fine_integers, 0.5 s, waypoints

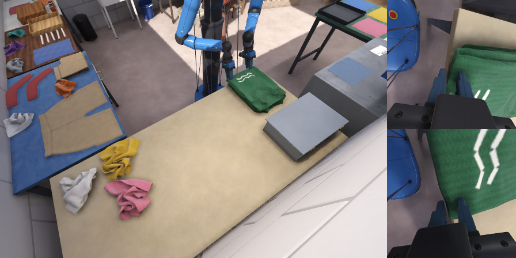R 281 -111 859, 34 1 -94, 94 1 34, 24. L 275 81 859, 34 0 -94, 94 1 34, 22. Base. Camera 1033 -829 1792, -47 23 -85, 52 85 -6
28050,-11125,85874,20245,20438,3628,2351,27450,8141,85870,20234,20391,3585,2150,0,0,0

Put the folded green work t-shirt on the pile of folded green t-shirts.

27611,-11060,85703,20250,20444,3640,3025,27061,8155,85729,20241,20418,3535,2974,18,-1,-1
